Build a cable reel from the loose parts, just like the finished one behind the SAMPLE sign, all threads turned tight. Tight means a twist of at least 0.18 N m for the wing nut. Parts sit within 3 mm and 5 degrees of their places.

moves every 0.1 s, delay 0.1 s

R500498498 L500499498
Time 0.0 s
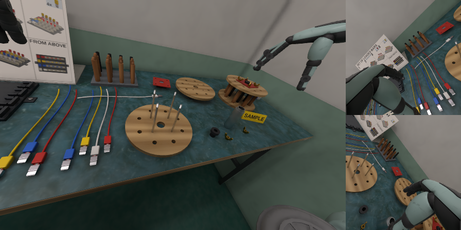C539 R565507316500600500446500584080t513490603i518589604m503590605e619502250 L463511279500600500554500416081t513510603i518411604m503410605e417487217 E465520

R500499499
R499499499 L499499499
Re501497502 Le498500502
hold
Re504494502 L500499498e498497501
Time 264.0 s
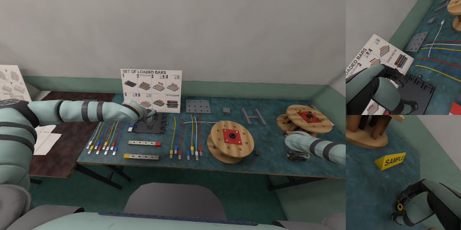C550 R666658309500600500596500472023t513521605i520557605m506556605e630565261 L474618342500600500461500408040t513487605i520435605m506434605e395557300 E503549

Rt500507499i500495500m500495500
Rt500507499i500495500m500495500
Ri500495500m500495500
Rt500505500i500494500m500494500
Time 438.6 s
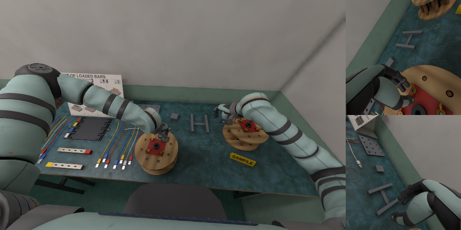C550 R556607338500600500470500596026t513520604i520559605m506558605e615588269 L488624321492597476468475409016t512475605i520446605m505446605e418539314 E503549

L498501497500452500500
L499508498501484500500
L500514500501519501500
L500510499500541501500e482511496
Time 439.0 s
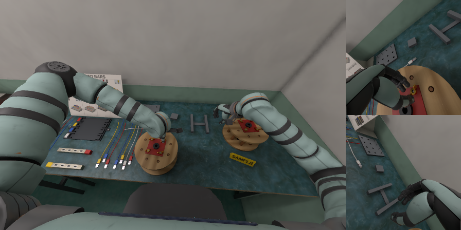C550 R556607338500600500470500596026t513520604i520559605m506558605e615588269 L488626321506597476523476406016t512475605i520446605m505446605e426540316 E503549

L499502498499551500500e479501494
L500499498500556500500
L501499498500558499500
L502498498499558500500i500502500
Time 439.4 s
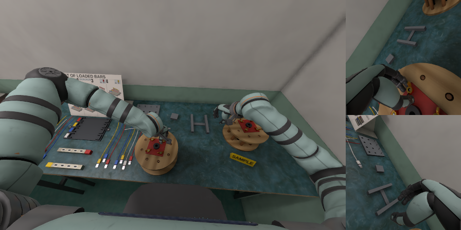C550 R556607338500600500470500596026t513520604i520559605m506558605e615588269 L488629321488597478456475414017t512475605i520445606m505446605e419542314 E503549

L502498497500557500500i500503499
L501499497500555500500
L501499498500552500500i500504499e509495503
L500498498500553500500e499516501
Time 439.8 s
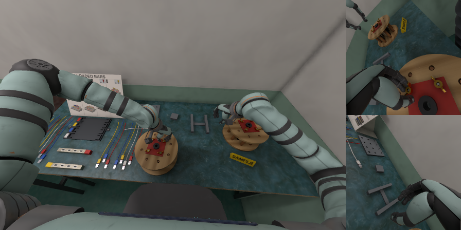C550 R556607338500600500470500596026t513520604i520559605m506558605e615587268 L488629321475597494406475477017t512475604i520445605m505446605e419535313 E503549

L499498497500557500500
L498498497500558500500
L498500496499559500500
L499499496499558500500
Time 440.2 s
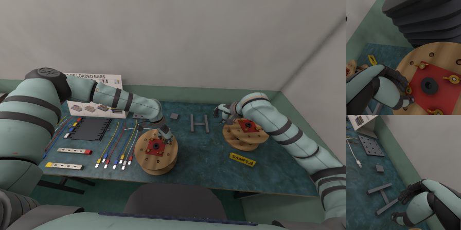C550 R556606338500600500470500596026t513520604i520559605m506558605e615587269 L489628321479597515420474554016t512475604i520446606m505446605e420543314 E503549

L499499497500558500500i500503499e522509505
L498499497500558500500
L497499497500556500500
L498496498501524500500
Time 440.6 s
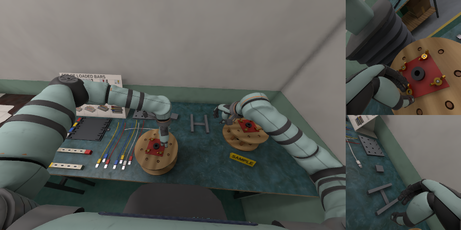C550 R556607338500600500470500596026t513520604i520559605m506558605e615588269 L489629321498597524491476597016t512475604i520447605m505446605e428549316 E503549

L499492499501480500500
L500489500500454500500e485487498
L500488501500446500500i500499501
L500491501500444500500i500498501
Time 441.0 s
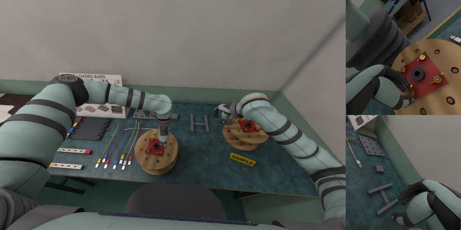C550 R556607338500600500470500596026t513520604i520559605m506558605e615588269 L489626321495597525481475595015t513475605i520449605m505446605e426546316 E503549

L500495501500444500500
L500498501500444499500e486481495
L500499501500444499500
L499499501500446499500
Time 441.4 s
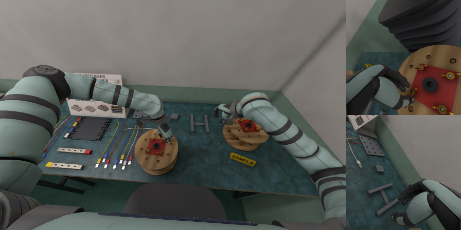C550 R556606338500600500470500596026t513520604i520559605m506558605e615587269 L489624321478597513416474548016t512475604i520447605m505446605e419539314 E503549

L499498501500448499500
L499498500500448499500e495496498
Re500501500 L498499500500446500500e487516498
L497499501500444500500
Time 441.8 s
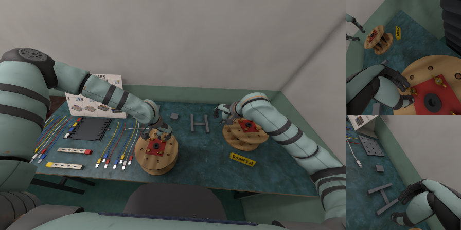C550 R556607338500600500470500596026t513520604i520559605m506558605e615588269 L488624321476597493407475473016t512475604i520447605m505446605e419531313 E503549

L497498501501444499500
L498499499501444499500
L498499499500443499500
L498499498500444500500e526498507
